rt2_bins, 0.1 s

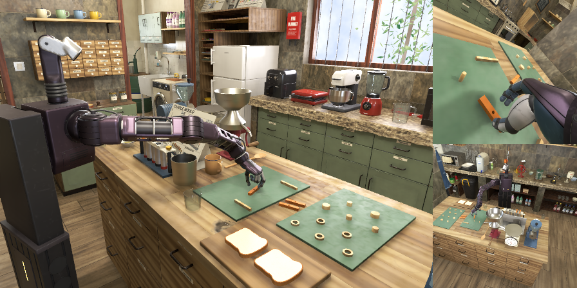R 573 -481 949, 0 0 -100, 26 -97 0, 32, tips 12 17 105, 20 62 106, 6 61 106, -8 34 56, -18 32 50. Base. Camera -460 -1027 1537, 77 55 -33, 58 -81 -1

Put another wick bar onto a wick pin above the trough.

0 128 128 122 128 128 128 154 128 128 128 128 128 128 128 128 128 128 128 128 128 128 128 128 128 128
